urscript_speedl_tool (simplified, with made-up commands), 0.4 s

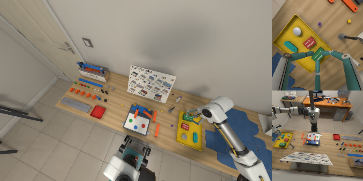R 437 743 171, 0 100 0, 10 0 100, 27, tips 0 -20 200, 17 10 200, -17 10 199. Base. Camera 1681, -1 87 50, 100 1 0

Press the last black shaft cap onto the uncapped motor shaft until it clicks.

speedl(in_tool([0.041, 0.238, 0.016, 0.00, -0.01, -0.88]), a=5)
rq_move(217)
set_thumb([0.000, 0.000, 0.000])
set_index([0.000, 0.000, 0.000])
set_middle([0.000, 0.000, 0.000])
set_base([0.000, 0.000, 0.000])
